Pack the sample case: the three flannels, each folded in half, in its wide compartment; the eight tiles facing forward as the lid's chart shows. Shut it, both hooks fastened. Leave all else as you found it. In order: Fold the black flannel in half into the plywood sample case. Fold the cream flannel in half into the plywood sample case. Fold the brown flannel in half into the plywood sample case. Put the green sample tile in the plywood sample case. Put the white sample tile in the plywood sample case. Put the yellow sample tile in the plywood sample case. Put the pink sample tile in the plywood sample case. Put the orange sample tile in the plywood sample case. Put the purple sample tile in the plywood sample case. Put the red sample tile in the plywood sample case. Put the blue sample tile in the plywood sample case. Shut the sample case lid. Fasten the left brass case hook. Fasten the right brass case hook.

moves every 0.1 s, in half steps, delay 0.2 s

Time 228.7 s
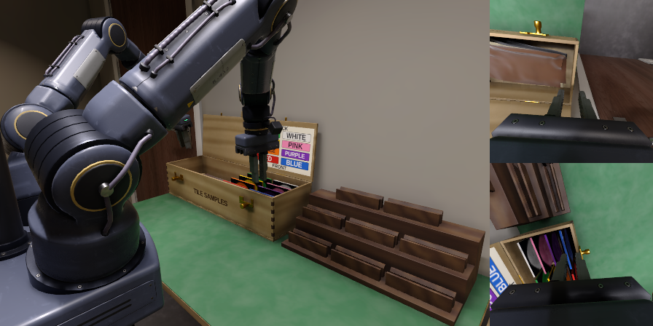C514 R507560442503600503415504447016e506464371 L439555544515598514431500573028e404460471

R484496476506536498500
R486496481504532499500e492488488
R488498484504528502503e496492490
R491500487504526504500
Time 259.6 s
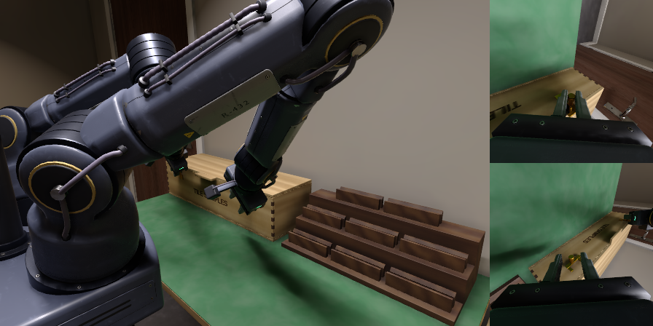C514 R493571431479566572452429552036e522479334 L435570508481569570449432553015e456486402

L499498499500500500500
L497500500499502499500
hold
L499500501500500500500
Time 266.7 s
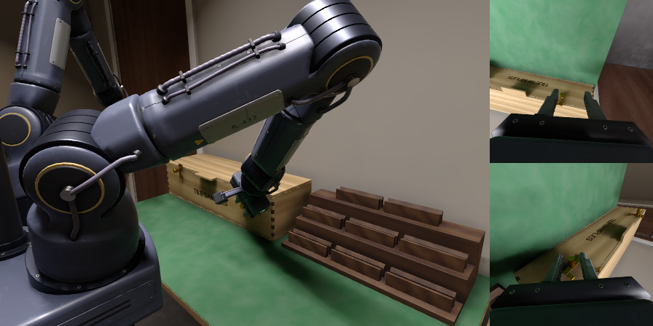C514 R495579443479567572452429552033e526486347 L414554497536593512432517572050e393439440

hold
R497498500
hold
hold
hold
R499498499500500500496
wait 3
R500500500500500500496
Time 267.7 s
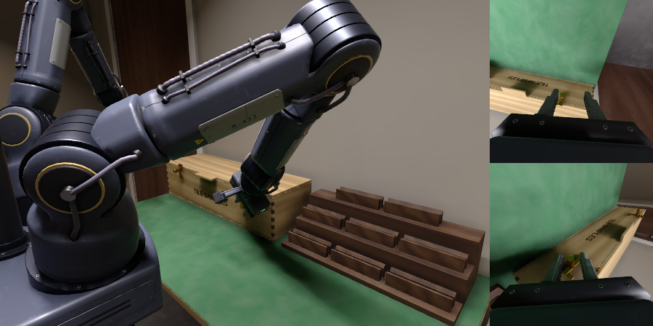C514 R495579443479567572452429552033e526486347 L414554497536593512432517572050e393439440

hold
R499498499501500499496
hold
R499498499500500500496
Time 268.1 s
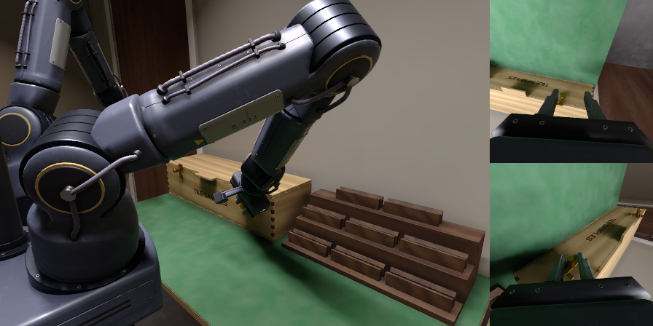C514 R495579443479567572452429552025e526486347 L414554497536593512432517572050e393439440

hold
R499500499500500500496
hold
R497498500500500500496
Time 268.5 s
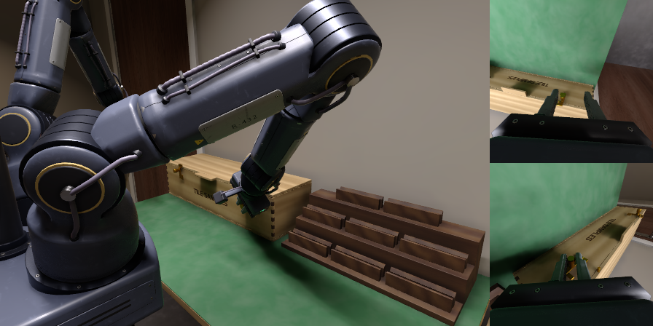C514 R495579443479566572452429552017e526486347 L414554497536593512432517572050e393439440

hold
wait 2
R497498497496500496500
R497496497491500490500
R497496497484500485500
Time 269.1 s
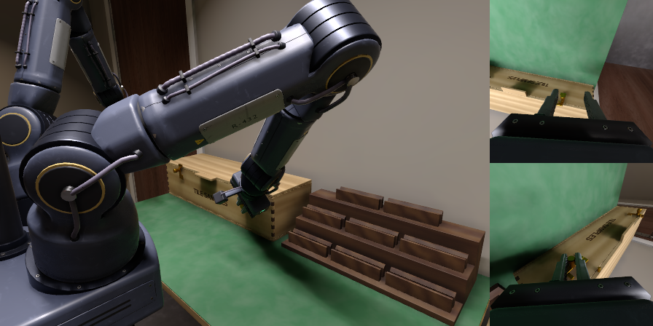C514 R495579443480567572452429552015e526486347 L414554497536593512432517572050e393439440

R499494496480498483500
R499494496478498482500
R497494497480500480500
R497492497480500480500
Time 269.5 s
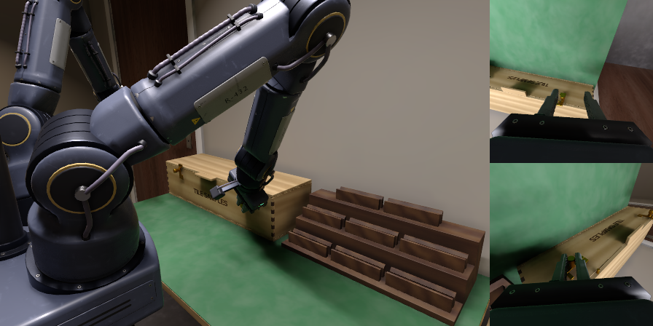C514 R496578443486575565446440558015e518473358 L414554497535593512432516572050e393439440

R497492497480500480500
R497492497481498482500
R497492497481498482500
R496492498478500482500
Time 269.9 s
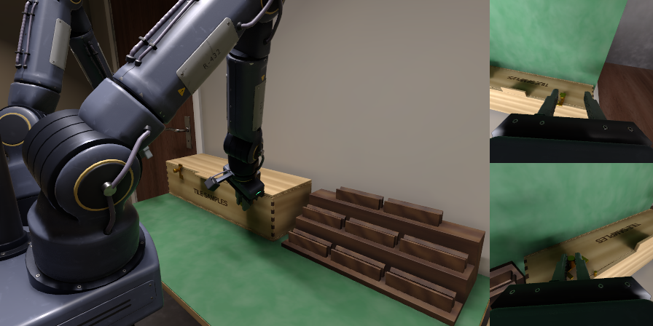C514 R496577442498585552438458566015e500459372 L414554498535593512432516572050e393439440

R497492500478500482500
R497492500480498480500
R497492500481498482500
R497492500481500482500
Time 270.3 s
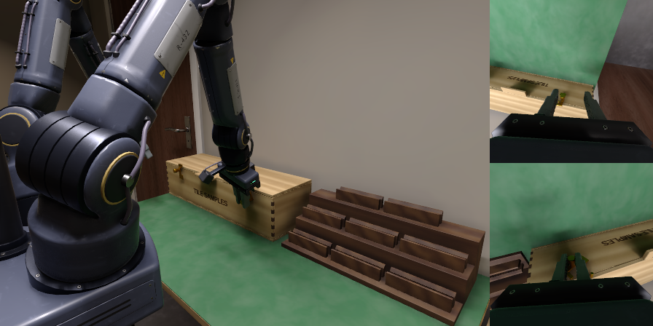C514 R496576442510591539434477571015e480453384 L414554498535593512432516572050e393439440

R497494500480500480500
R496494501480500480500
R496494501480498480500
R496494501481498482500
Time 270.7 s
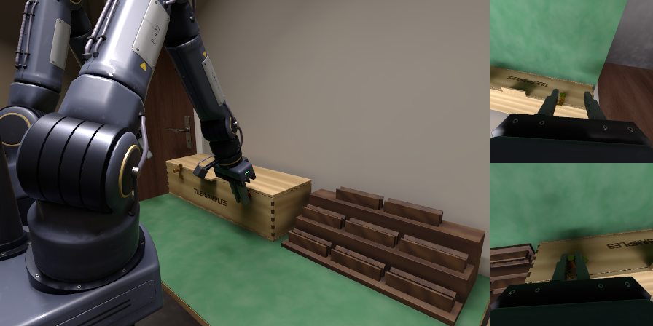C514 R496575442523594526432496573015e461452393 L414554498535593512432517572050e393439440

R496494501480500480500
R496494501480500480500
R496494501480500480500
R496494501480498480500
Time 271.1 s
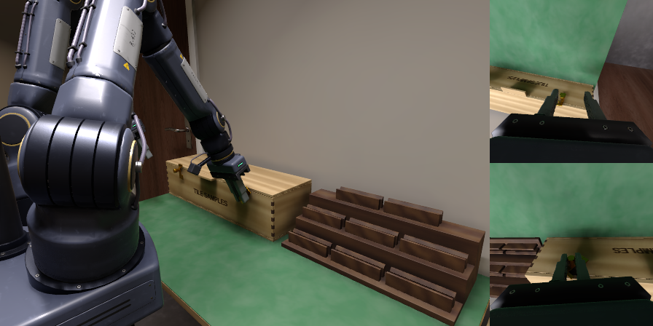C514 R496573442536593512433517572015e445456399 L414554498536593512432517572050e393439440

R496494501481498482500
R494496502480500483500
R496496501480500483500
R496498501485500486500
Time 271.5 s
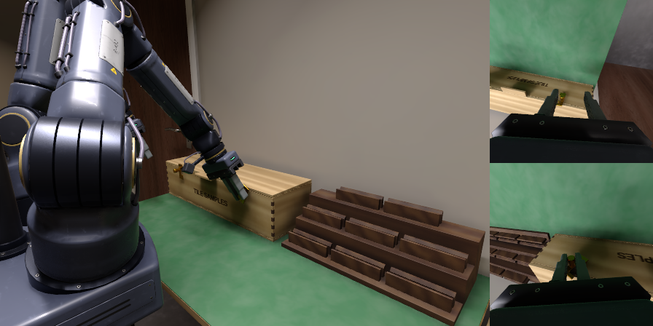C514 R496572443549587499436536568015e432463404 L414554498536593512432517572050e393439440

R496498501491498490500
hold
R497500500499500499500
hold
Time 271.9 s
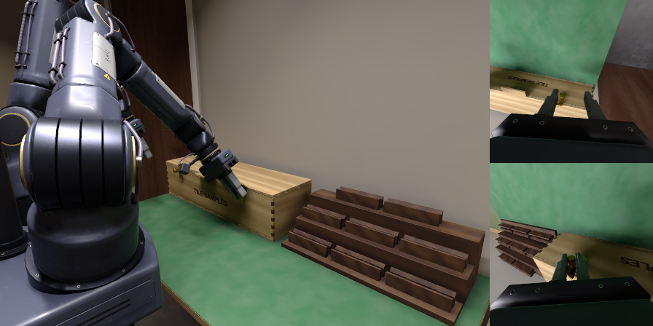C514 R495571443558581489441551563015e425469407 L414554498536593512432517572050e393439440

hold
hold
R497500500497500500500
R497500500495500497500
R497500500493498495500
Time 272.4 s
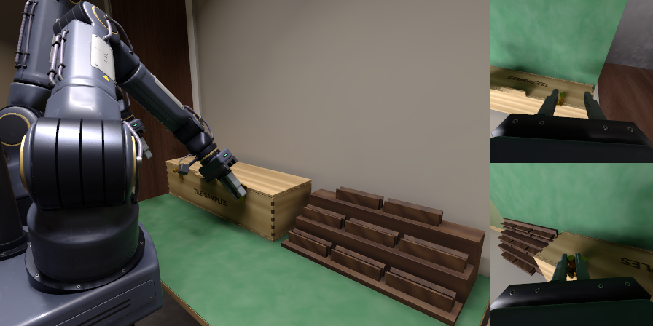C514 R495571443559580488442552563015e424470407 L414554498536593512432517572050e393439441

R497500500493498493500
R497500500492500491500
R497500500489500491500
R497500500489500491500
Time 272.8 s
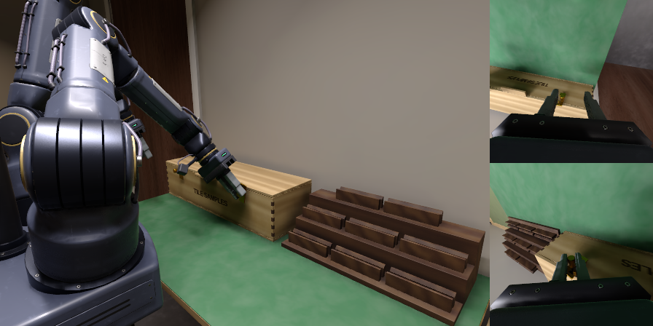C514 R495571443562577484444557560015e422472408 L414554498536593512432517572050e393439440

R497500500491500492500
R497500500491500492500
R497500500491500492500
R497500500491500490500
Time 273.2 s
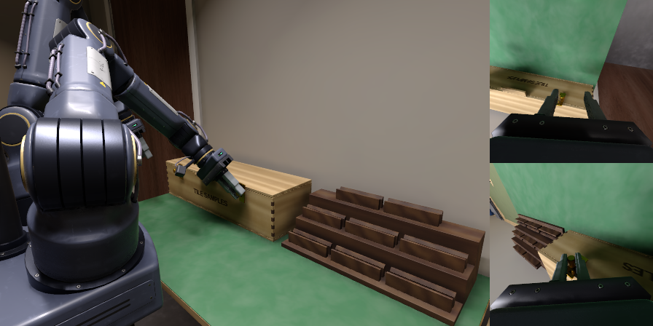C514 R495570444567571479448565556015e419477410 L414554498536593512432517572050e393439440

R497500500492498491500
R497500500492498494500
R497500500495500497500
hold
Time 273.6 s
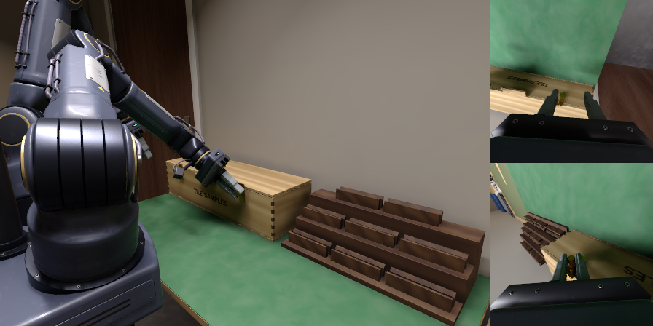C514 R494570444572565474453572551015e416482411 L414554498536593512432517572050e393439440

hold
R500498497
hold
R500498497500500500500
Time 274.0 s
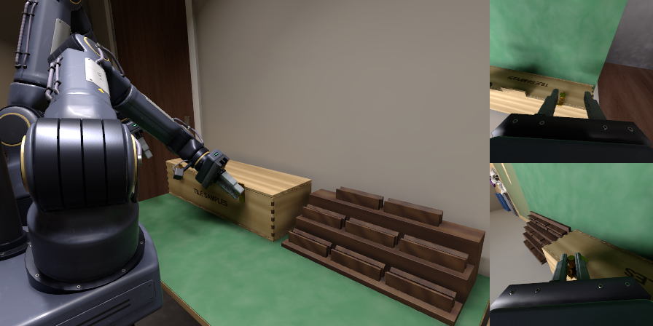C514 R494570444573563472454574549015e416483412 L414554498536593512432517572050e393439440

hold
R499498499500500500517
hold
hold
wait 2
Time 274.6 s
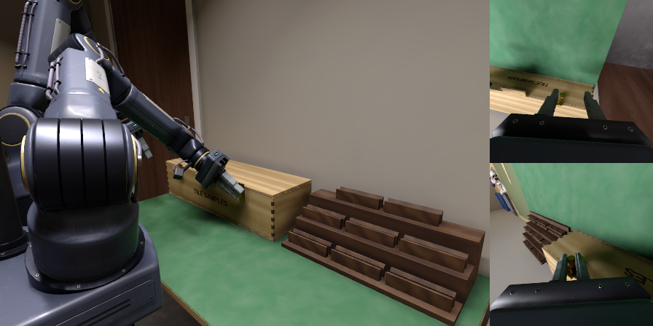C514 R494570444572563472454574549020e416483412 L414554498536593512432517572050e393439440

hold
R502500496
hold
hold
hold
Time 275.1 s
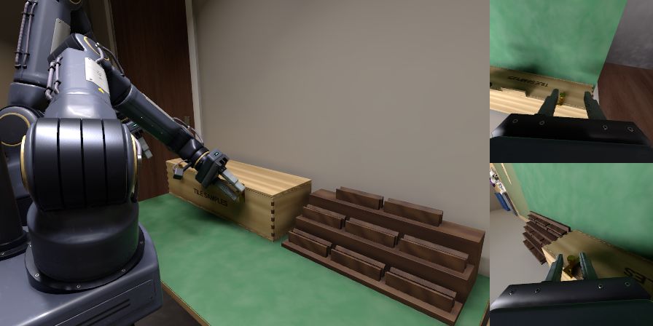C514 R494570444572563472454574549032e416483412 L414554498536593512432517572050e393439440

hold
hold
hold
R502498496
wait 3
R481492493
R461486489500500500503
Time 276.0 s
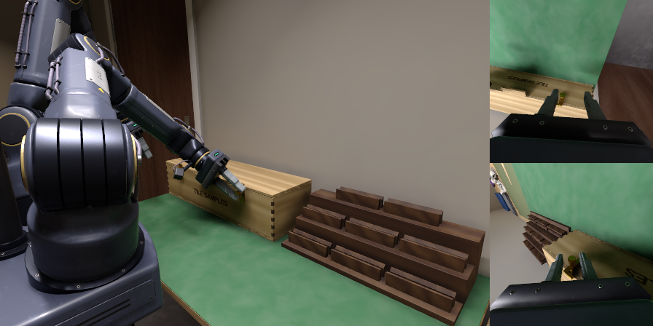C514 R495570444572563472454574549032e416483412 L414554498536593512432517572050e393439440

R446478484504500504500
R445476480511500509507
R447476480519500518500
R454480482526500523506
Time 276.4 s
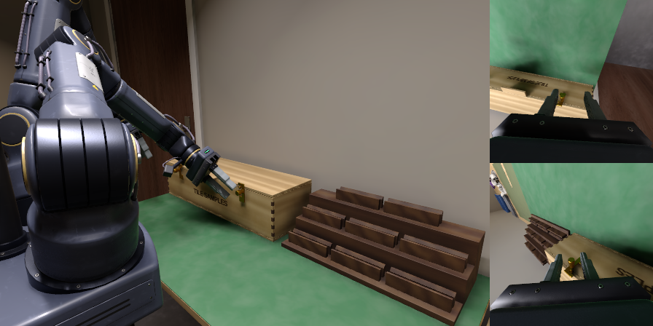C514 R487567442571565473453572550039e412480408 L414554498536593512432517572050e393439440

R467482484527500524500
R477484486524500524507
R482482486523500523500
R485482484523500523509
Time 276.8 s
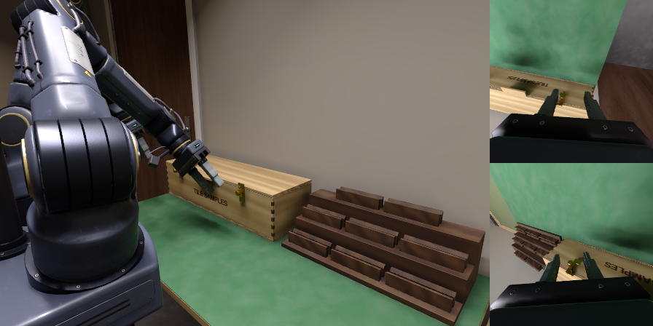C514 R478563439561578486443555561051e412467398 L414554498536593512432517572050e393439440

R490482482523500523500
R493482480523500523510
R497484479524500521500
R500484476523500520511
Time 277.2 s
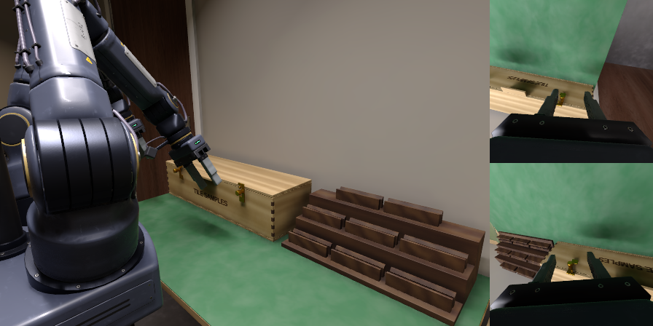C514 R476560436547588500435535568068e419454389 L414554498536593512432517572050e393439441

R504484475523500523500
R509486474521500521512
R516486473523502523500
R519486470521502521506
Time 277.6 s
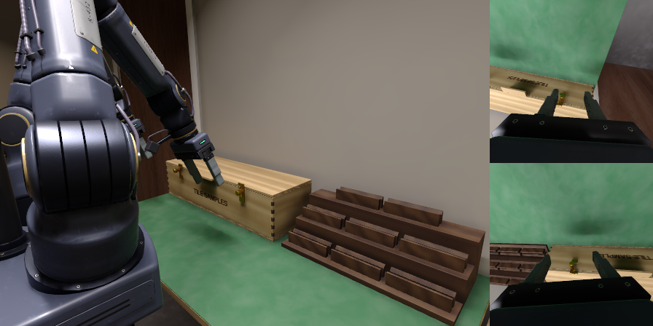C514 R476557432533593515432513572089e430445379 L414554498536593512432517572050e393439441

R517488474517500517500
R512492481512500511500
R506496489507500505500
hold
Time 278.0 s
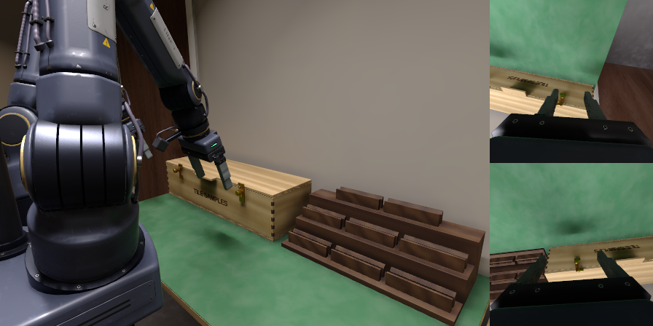C514 R479554427521594527432494573100e445438368 L414554498536593512432517572050e393439441

hold
hold
hold
hold
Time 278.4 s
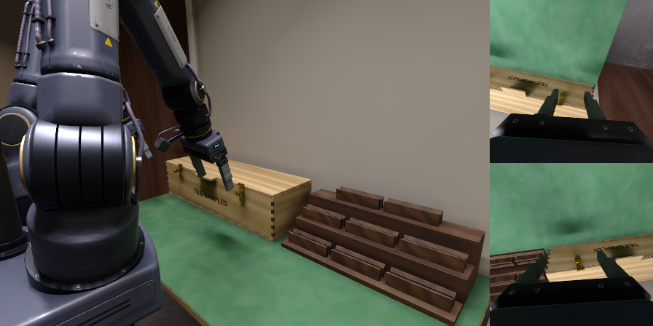C514 R480554426520594529432492573100e448437365 L414554498536593512432517572050e393439441

hold
hold
hold
hold
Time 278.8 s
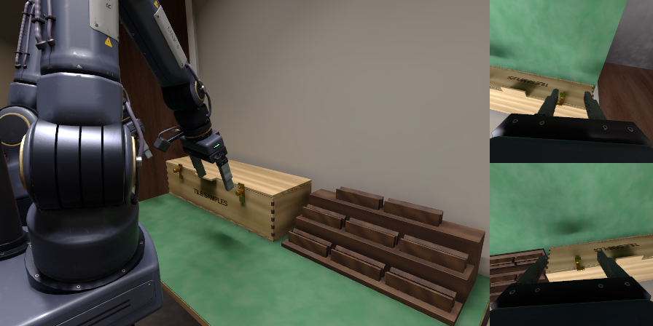C514 R480554426520594529432492573100e448437365 L414554498536593512432517572050e393439441

hold
hold
hold
hold
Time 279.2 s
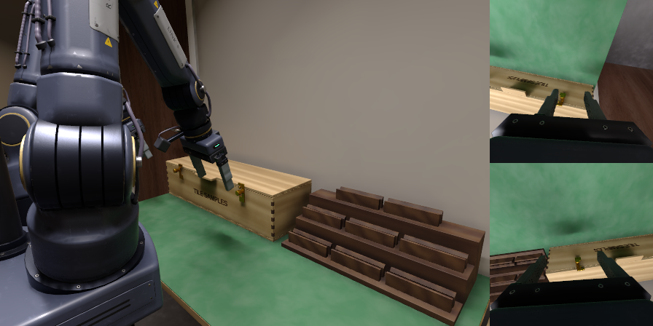C514 R480554426520594529432492573100e448437365 L414554498536593512432517572050e393439441

done
